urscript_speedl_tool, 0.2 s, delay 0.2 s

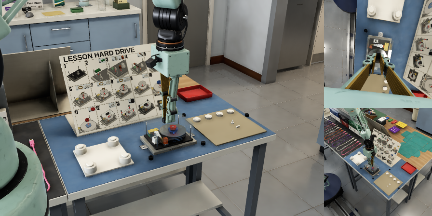R 26 564 1095, 0 100 0, -46 0 89, 15. Base. Camera 665, 0 44 90, 100 0 0

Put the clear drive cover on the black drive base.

speedl(in_tool([-0.001, -0.001, 0.038, 0.00, 0.00, 0.00]), a=5)
rq_move(254)
set_base([0.000, 0.000, 0.00])
